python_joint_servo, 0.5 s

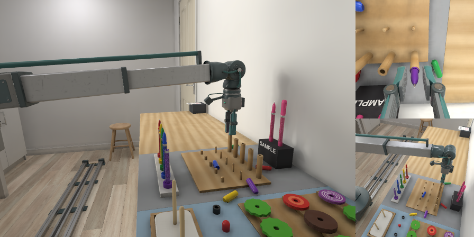R joints -7 94 257 258 0 -93 6, 1017 113 920, 0 0 -100, -2 100 0, 24. Torso joints 596. Base. Camera 701 -599 1141, 15 96 -22, 99 -15 -2
arm.servo_j([-0.117, 1.633, 0.257, 0.258, -0.003, -1.630, 0.097])
arm.gripper.move(0.024)
torso.move(0.596)
base.move(0.000, 0.000, 0.000)

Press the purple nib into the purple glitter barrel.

arm.servo_j([-0.117, 1.632, 0.257, 0.258, -0.003, -1.629, 0.097])
arm.gripper.move(0.000)
